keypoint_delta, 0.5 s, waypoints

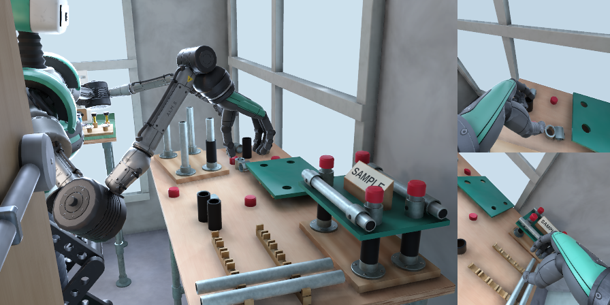R 25 284 878, 0 100 0, 90 0 44, 44, tips 15 18 125, 21 77 126, 3 76 126, -13 77 122, -28 79 109. L -6 371 1563, 49 80 -35, -59 0 -81, 35, tips 15 -12 124, 15 -81 125, 6 -44 74, -10 -40 66, -22 -39 60. Base. Camera 566, -1 32 95, 100 3 0

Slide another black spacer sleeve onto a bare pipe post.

R500500500496500498504500502t500500500i500501500r500500500l500500500 L549586550538499533505500559t500500500i500500500m500499499r500500500l500500500 B500500500
